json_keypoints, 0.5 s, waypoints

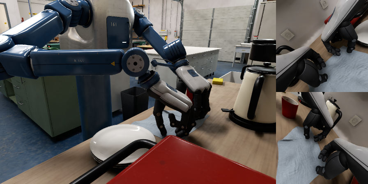R 733 -278 21, -1 0 -100, 78 63 0, 29, tips 23 41 176, 34 92 178, 9 92 178, -14 58 94, -30 56 85. L 735 -141 35, 4 -1 -100, -96 28 -4, 26, tips 21 -43 176, 34 -90 178, 9 -90 177, -14 -58 89, -30 -56 80. Camera 988 -748 344, -62 71 -32, 75 66 0
{"right": {"points": [733.5, -278.2, 141.3, 713.6, -293.1, 21.3, 752.1, -262.1, 21.2], "thumb": [22.8, 41.3, 176.5], "index": [33.9, 91.9, 178.3], "middle": [8.8, 92.2, 177.9], "ring": [-14.2, 57.6, 93.8], "little": [-30.5, 55.6, 84.5]}, "left": {"points": [730.0, -139.5, 155.2, 712.6, -134.3, 34.3, 756.8, -147.3, 36.2], "thumb": [21.5, -42.9, 176.4], "index": [33.7, -90.1, 177.6], "middle": [8.5, -90.4, 177.2], "ring": [-14.1, -58.1, 88.8], "little": [-30.1, -56.0, 80.3]}}

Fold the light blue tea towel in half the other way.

{"right": {"points": [732.4, -279.5, 135.2, 712.7, -294.6, 15.2, 751.7, -263.2, 15.2], "thumb": [20.2, 40.8, 176.5], "index": [33.9, 91.9, 177.3], "middle": [8.6, 93.0, 178.4], "little": [-29.6, 55.6, 84.1]}, "left": {"points": [662.1, -119.7, 162.6, 671.5, -122.6, 39.8, 720.6, -141.4, 56.4], "thumb": [21.5, -38.5, 177.2], "index": [33.7, -94.0, 178.6], "middle": [8.5, -94.3, 178.1], "ring": [-14.0, -57.1, 94.3], "little": [-30.2, -55.6, 84.7]}}
